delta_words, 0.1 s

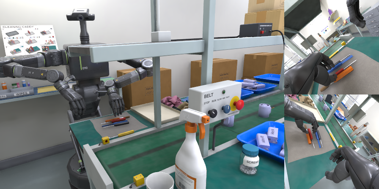R -361 358 982, 0 100 0, 91 0 -41, 40, tips 15 20 124, 21 74 125, 4 74 125, -12 75 122, -28 77 109. L -176 416 1080, 15 90 -41, -31 44 84, 22, tips 15 -29 124, 21 -65 126, 4 -65 125, -13 -65 122, -28 -67 109. Base. Camera 461, -1 27 96, 100 5 0

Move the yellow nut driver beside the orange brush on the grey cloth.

R right 0 open 1t500499500i500500500m500500500r500500500 L right 2 up 11 near 4 tipaway 2 ccw 1 tipleft 1 open 1t500500500i500500500m500500500r500499500l500500500 B500500500
